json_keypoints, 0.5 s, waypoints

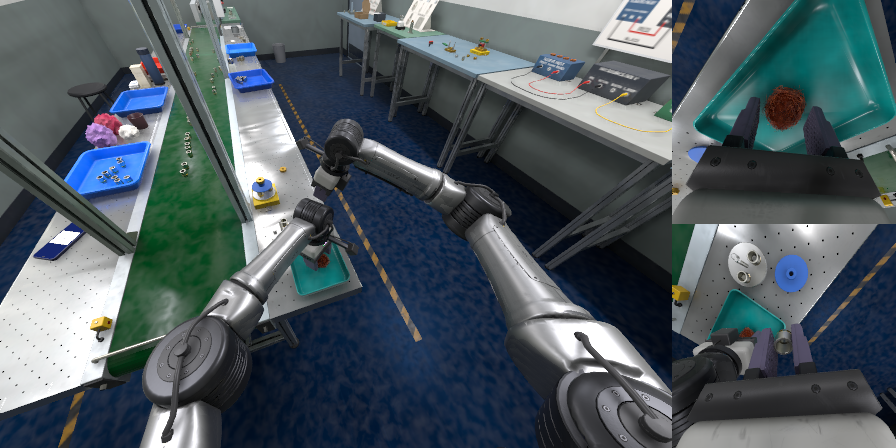R 609 -307 173, 30 16 -94, 45 -89 0, 21. L 525 -221 29, -1 0 -100, -33 94 0, 56. Base. Head -38 50. Camera 221 -47 591, 50 -40 -77, -62 -79 0
{"right": {"points": [573.0, -325.3, 285.4, 600.2, -288.5, 172.6, 618.5, -324.7, 172.5]}, "left": {"points": [525.4, -220.9, 148.7, 512.2, -185.0, 28.8, 537.1, -256.3, 28.5]}, "base": [0.0, 0.0, 0.000], "head": [-0.665, 0.874]}

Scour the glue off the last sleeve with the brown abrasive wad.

{"right": {"points": [573.2, -325.7, 285.7, 605.0, -298.1, 172.8, 614.0, -316.0, 172.8]}, "left": {"points": [524.5, -220.3, 141.3, 520.5, -208.8, 21.2, 528.7, -232.5, 21.3]}, "base": [0.1, 0.1, 0.000], "head": [-0.664, 0.874]}
